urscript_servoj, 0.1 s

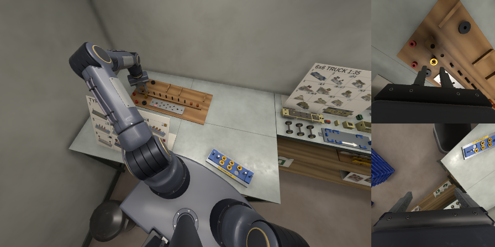R joints -16 -3 -39 97 -21 77 -4, 331 -429 1158, 1 0 -100, 29 96 0, 110. L joints 63 47 22 70 -36 55 -157, 387 620 868, -1 -1 -100, 81 -58 0, 33. Torso joints 580. Base. Head 35 61. Camera 25 38 1576, 39 27 -88, 57 -82 0
servoj([-0.2752, -0.0525, -0.6879, 1.6900, -0.3599, 1.3522, -0.0631]) # right
rq_move(0) # right
servoj([1.1072, 0.8188, 0.3875, 1.2191, -0.6273, 0.9582, -2.7410]) # left
rq_move(180) # left
set_torso([0.580])
set_base([0.000, 0.000, 0.0000])
set_head([0.6032, 1.0729])

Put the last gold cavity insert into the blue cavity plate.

servoj([1.1037, 0.8347, 0.3829, 1.2123, -0.6316, 0.9488, -2.7375]) # left
set_base([0.000, 0.000, -0.0001])
set_head([0.6006, 1.0711])
